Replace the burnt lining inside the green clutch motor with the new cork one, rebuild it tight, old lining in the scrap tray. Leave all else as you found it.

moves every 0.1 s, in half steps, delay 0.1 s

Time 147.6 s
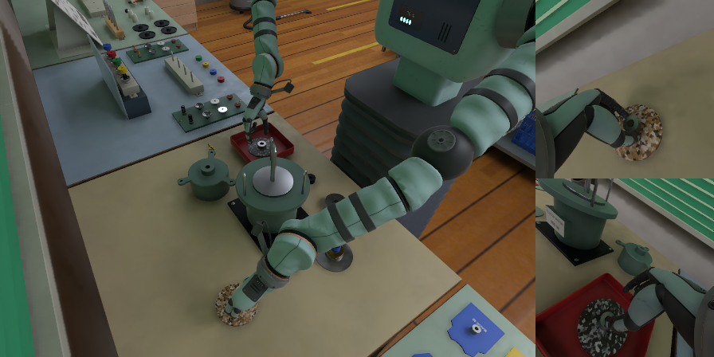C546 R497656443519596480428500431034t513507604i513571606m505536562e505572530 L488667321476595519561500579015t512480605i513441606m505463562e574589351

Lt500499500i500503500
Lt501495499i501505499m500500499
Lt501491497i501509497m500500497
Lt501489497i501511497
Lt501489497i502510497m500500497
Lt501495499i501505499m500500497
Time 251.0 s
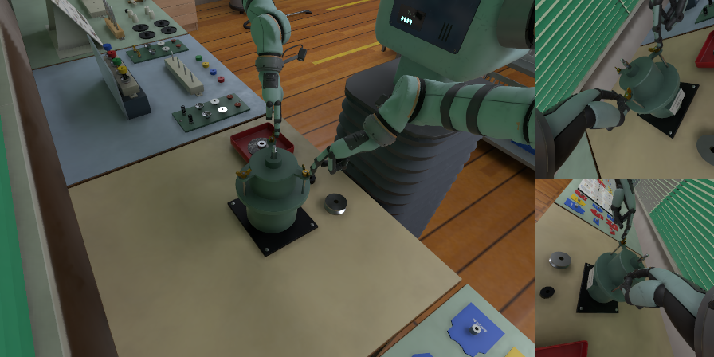C546 R506620414500600499494499400000t527565580i524594601m505534554e492559507 L538620369496600500598503521000t527434580i525410603m505466554e600546317

R502496491i501496502 L490496501i499495498
R500496492 L490496503
R497498490 L489498503i499495498
R495498491 L489498505i500493497
R492498494 L490498507i500493497
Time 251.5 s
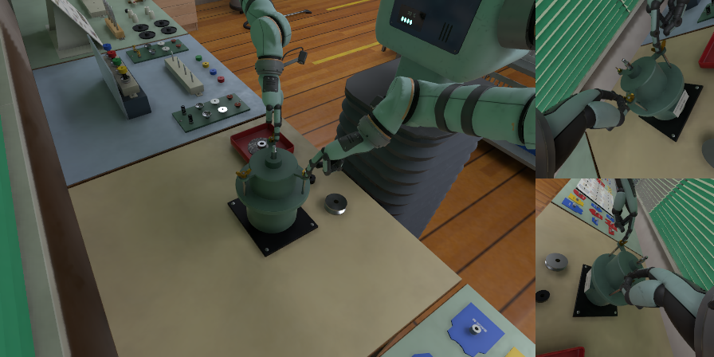C546 R506620410500600499494499400000t527565580i524593602m505534554e491559504 L536621369497600500598503522000t527434580i523411603m505466554e598545318

R490498495 L491496511i501492497
R491498498 L494496514i502494498
R492496500 L496496514i503494498
R490496503 L498496515i503494498
R489498505 L501496516
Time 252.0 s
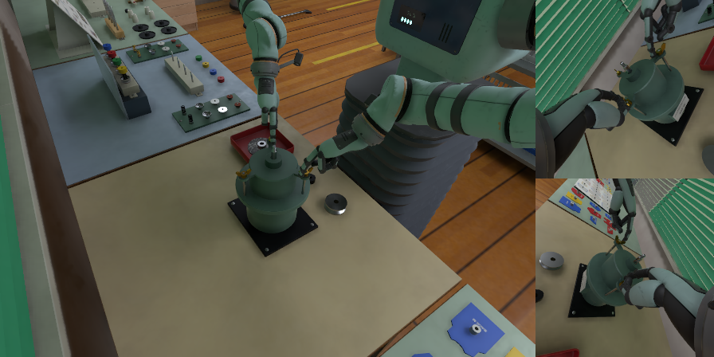C546 R504620409500600500494500400000t527565580i525592602m505534554e491559503 L534621370497600500597503522000t527434580i521408602m505466554e596546319

R488498508 L501496518i504495498
R488498510i497501500 L501496518i506496498
R487498512i497500500 L504496520i507497498
R488498514i496499500 L506494519i508498499
R489498518i494498501 L508494519i509500500
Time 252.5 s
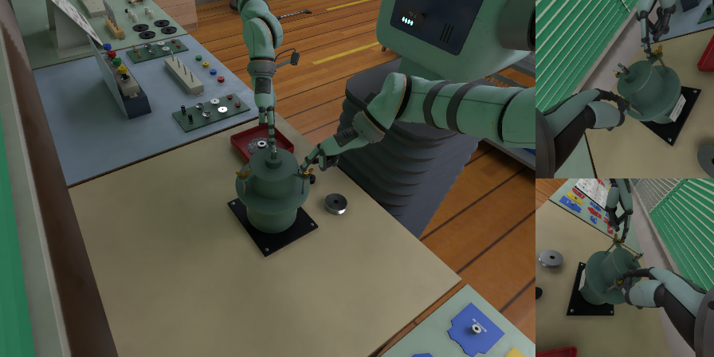C546 R502620409500600500495500400000t527565580i530595601m505534554e491558504 L535621372497600501597503523000t527434580i518402600m505466554e594547320

R491496519i492496502 L510494518i510502500
R492496521i491496502 L512494519i511504501
R499498504500500500500i490494503 L498496507500500500500i512505502
Ri489492504 Li512507502
Ri491492503 L497496509498504501500i511507502
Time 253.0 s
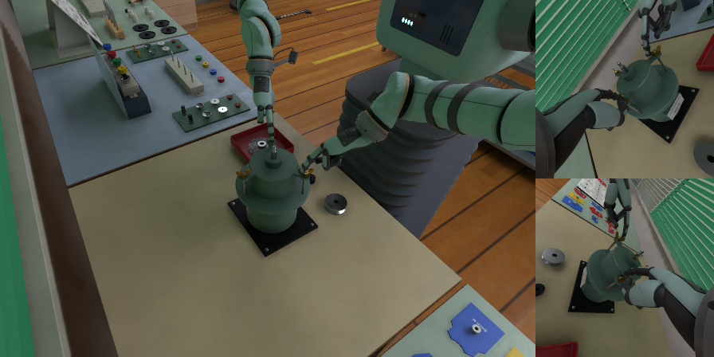C546 R502620410500600500497500400000t527565580i529598599m505534554e491558505 L536621372497600501597503525000t527434580i521400598m505466554e594547320

Ri491492503 Li510507502
Ri490492503 Li510507502
R494498508i490492503 Li511508502
R493498511498504501500i490491503 L500496513i511508502
R490498514 L497494509i511509503
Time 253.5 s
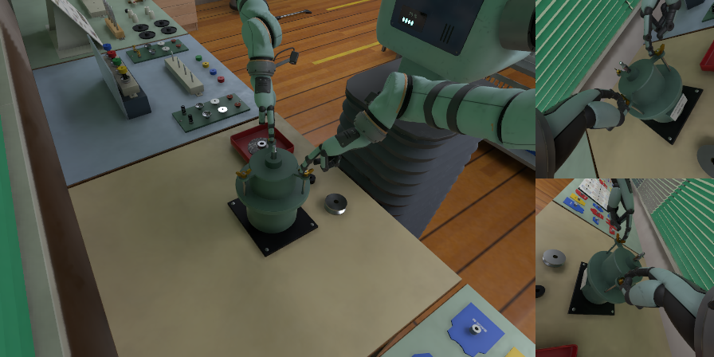C546 R502620410500600500497500400000t527565580i526596600m505534554e491558505 L535621372496600500596503526000t527434580i523403600m505466554e594547320

R488498514i490490504 L496492507i510509503
R486498515i490489504 L495492506i508509503
R484496517 L496494507i507509503
R487498519i489487505 L497494509i506508502
R488498522i489485505 L499496511
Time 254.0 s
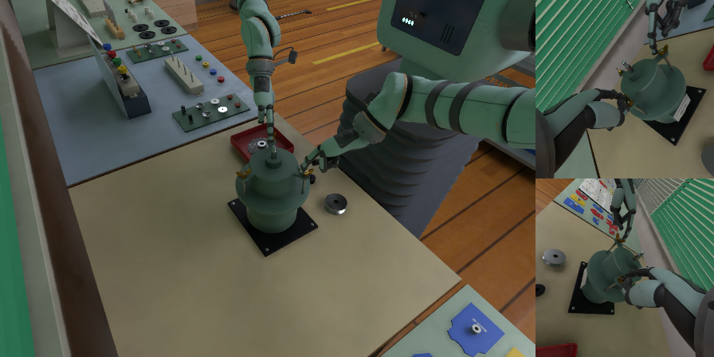C546 R501620411500600500498500400000t527565580i526598599m505534554e491558506 L534620370497600500597503526000t527434580i528409602m505466554e594546319

R489498524i489484506
R498498507500500500500i489481507 L498496509500500500500i504506501
Ri488479508 L498496509i503505501
Ri490478507
Ri492477506 Li502503500
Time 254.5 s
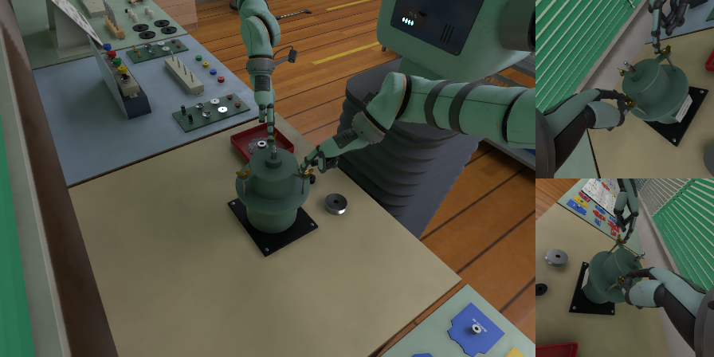C546 R502620411500600500500500400000t527565580i523599599m505534554e491557506 L533620370496600500596503527000t527434580i529412603m505466554e595546319

Ri492475506 Li501502500
Ri493475506
Li500501500
R494500508i493475506 L501480510
R496498499 L501460510i499500500
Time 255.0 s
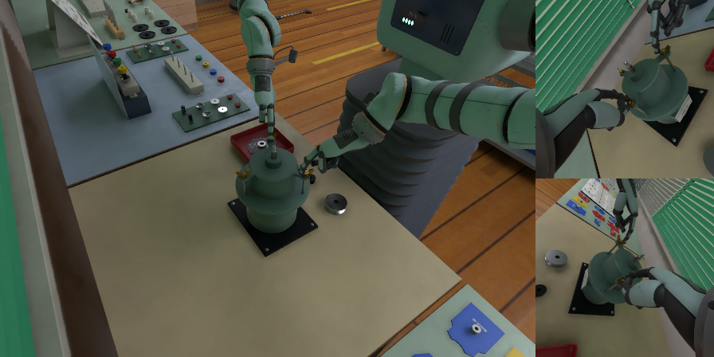C546 R502620411500600499500499400000t527565580i523596600m505534554e491557506 L534620370496600501596503526000t527434580i528411603m505466554e595546319

R496486499500506500500i494475505 L508450520498504499500i500498500
R495468506500508500500 L521456533498506499500i497496499
R493458512500516500500i495479503 L533480546499508498500i497497499
R491458519500528500500i498492501 L542512554499508498500i497498499
R495464525500532500500i504511499 L543546552499508498500e470544511
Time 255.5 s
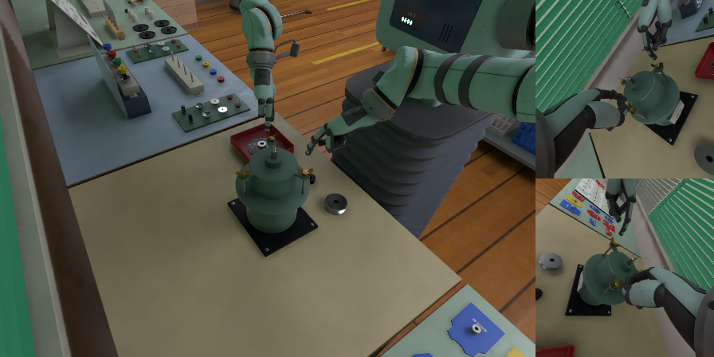C546 R501614410500600499493499400000t527565580i517573606m505534554e491555505 L538611376497600500598503522000t527434580i526409602m505466554e594540320

R495470526500534500500i506516498 L536572541499510498500i499499500e472568513
R494476529500534500500i505513497 L528586529502510499500e485578511
R493480531501534502500i503508498 L521592521502510499500
R491482532502532501500i502506498 L517594516499510498500
R491484532502530499500 L512594513499510498500e502568514
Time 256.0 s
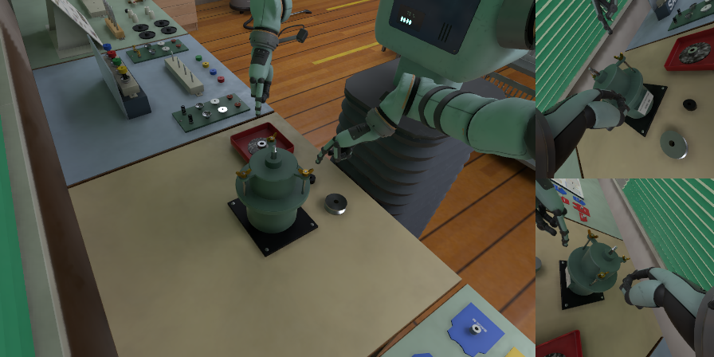C546 R499607418500600499462499407000t527565580i523588604m505534554e493550512 L546631387499600500599501513000t527434580i524408602m505466554e589558323

R494488527500524500500 L509592508500510500500e503558516
R496490520500518500500i500501499 L506588505500510500500e503552516
R499494511500510500500 L505570503499508498500
L502548499500506500500
L502524499
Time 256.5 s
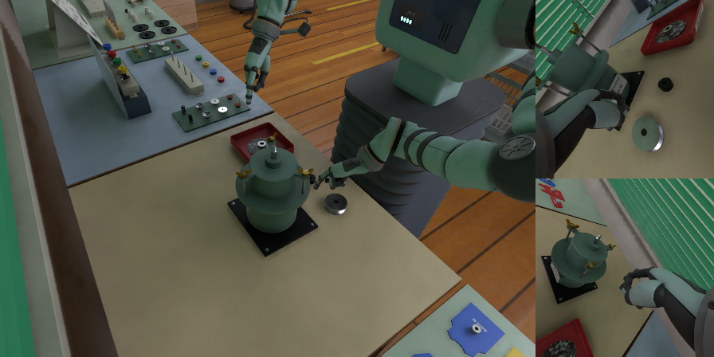C546 R497605424500600499444499417000t527565580i524592602m505534554e494547516 L548656389500600499600500504000t527434580i524408602m505466554e589575327

L502506499
hold
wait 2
L502498499
R504496499
hold
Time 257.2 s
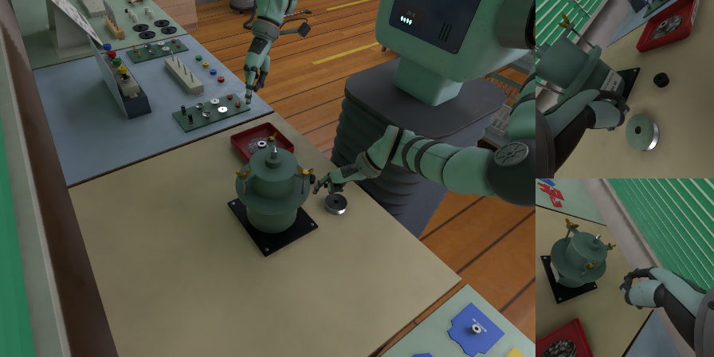C546 R497605424500600499444500417000t527565580i524592602m505534554e494547516 L548659389500600500600500503000t527434580i524408602m505466554e590577328

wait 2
Lt500503503m500500501
R502498499 Lt499516515i499501501m500503511
Lt494544526i497505503m500487539
Lt489563522i496504502m500463548
Lt489555511i497504502m501445537
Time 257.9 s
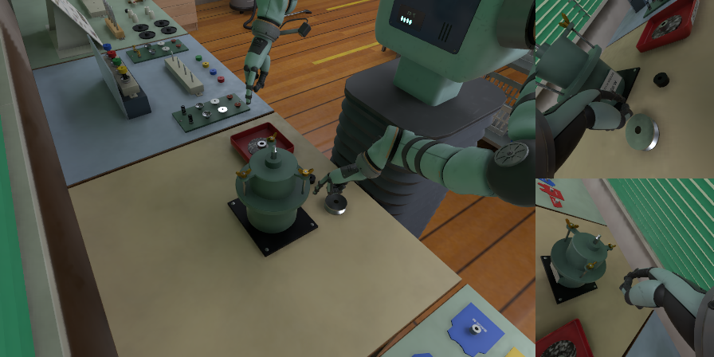C546 R497605424500600499444500417000t527565580i524592602m505534554e494547516 L548659388500600500600500503000t526449594i523408603m504469568e590577328

Lt490537500i498500500m501459516
Lt494520496
Lt497511498i500499500m500488500
Lt499507498m500492499
Rt500499502m500499501
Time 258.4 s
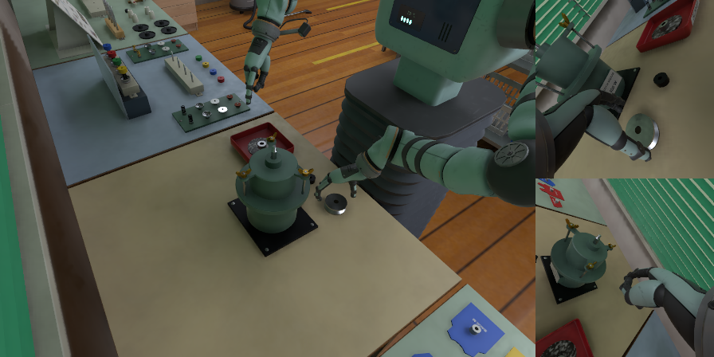C546 R497605424500600499444500417000t527565580i524592602m505534554e494547516 L548659388500600500600500503080t513507604i520411604m505416606e590577328

Rt499487513i499500501m500498510
Rt495463525i497499502m499508534 Lm500499500
Rt491443524m500535548
Rt489437512i497495502m500555540
Rt490460502i498497501m500548519
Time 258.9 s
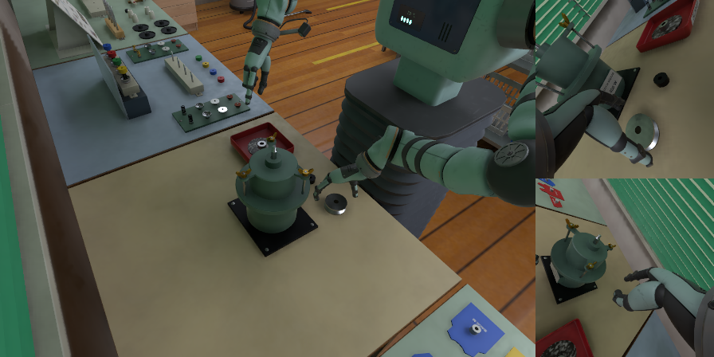C546 R497605424500600499444500417017t524536603i522592603m504539586e494547516 L548659388500600500600500503080t513511603i520411604m505410605e590577328

Rt493476496m502528503
Rt496489497m501511499
Rt498493498
Rt499506501i500494501m500497500 L504500501t500492501i500503501m500503500
Rt499513501i500488501m500490500 L506514500t500491501i500505501m500505500
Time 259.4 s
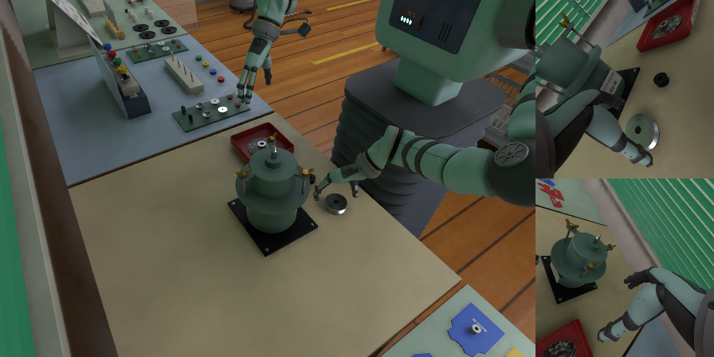C546 R497605424500600499444500417081t513491603i520589604m505589605e494547516 L548659388500600500600500503080t513511603i520411604m505410605e590577328

Rt500516501i500485501m500488500 L508530498m500505500
Rt500512500i500488500m500488500 L506530498500500500500i500505500m500505500e500516508
Rt500512500i500488500m500488500 L504522501i500503500m500501500
Rt500507500i500494500m500488500 Li500503500m500504500
Rt500505500i500495500m500495500 L502500499
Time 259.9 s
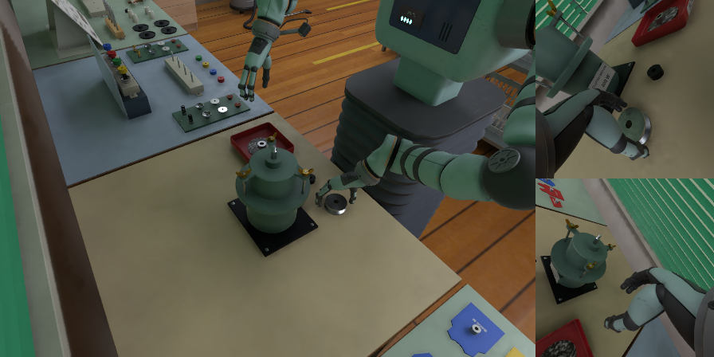C546 R497605424500600499444500417051t513509605i520571605m505573605e494547516 L549666388500600500600500503072t513502604i520418605m505416605e591581330

Ri500497500m500495500 L502498499t500495500i500503500
Rt500505500m500499500 Lt500493500i500505500m500505500
Rt500501500i500498500m500498500 Lt500493500i500505500m500505500
Rt500505499i500497499m500497499 Lt500493500i500505500m500505500
Rt500499500i500499500m500499500 Lt500494500i500505500m500505500
